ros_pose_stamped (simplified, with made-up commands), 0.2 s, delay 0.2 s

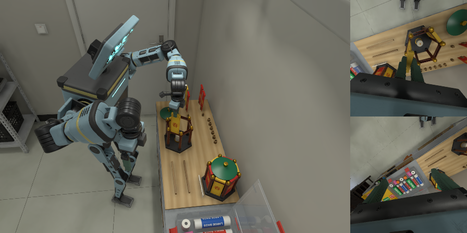R 378 -453 592, 0 0 -100, 0 100 0, 110. L 427 19 353, 0 0 -100, 15 99 0, 12. Base. Camera 605 -877 1273, -14 68 -72, 97 24 4
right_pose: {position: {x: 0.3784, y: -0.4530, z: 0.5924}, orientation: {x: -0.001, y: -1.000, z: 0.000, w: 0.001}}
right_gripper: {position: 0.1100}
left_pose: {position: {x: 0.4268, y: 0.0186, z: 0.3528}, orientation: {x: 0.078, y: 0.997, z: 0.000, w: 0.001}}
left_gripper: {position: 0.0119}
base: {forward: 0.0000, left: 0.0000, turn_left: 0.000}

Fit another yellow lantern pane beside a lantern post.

right_pose: {position: {x: 0.3785, y: -0.4529, z: 0.5924}, orientation: {x: -0.001, y: -1.000, z: 0.000, w: 0.001}}
left_pose: {position: {x: 0.4271, y: 0.0186, z: 0.2818}, orientation: {x: 0.078, y: 0.997, z: 0.000, w: 0.001}}
left_gripper: {position: 0.0000}
base: {forward: 0.0001, left: -0.0001, turn_left: 0.000}
